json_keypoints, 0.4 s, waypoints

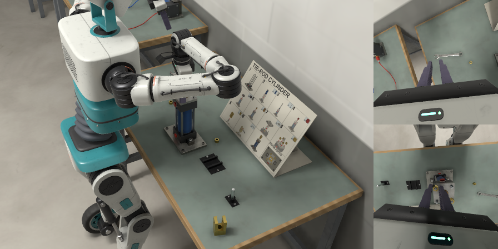R 316 -87 248, 0 1 -100, 21 98 1, 23. L 468 368 310, 33 10 -94, -18 -97 -16, 23. Base. Camera -292 -1310 1278, 35 68 -65, 89 -45 1
{"right": {"points": [316.2, -87.5, 368.3, 311.7, -107.7, 248.2, 320.8, -65.9, 248.5]}, "left": {"points": [428.6, 356.0, 423.0, 464.1, 346.8, 306.7, 471.9, 388.5, 313.7]}, "base": [0.0, 0.0, 0.000]}

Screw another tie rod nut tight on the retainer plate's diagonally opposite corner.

{"right": {"points": [316.5, -85.8, 367.4, 330.8, -101.9, 247.4, 302.7, -69.7, 247.3]}, "left": {"points": [428.6, 356.3, 422.4, 464.0, 347.1, 306.1, 471.7, 388.8, 313.1]}, "base": [-0.1, 0.0, 0.000]}
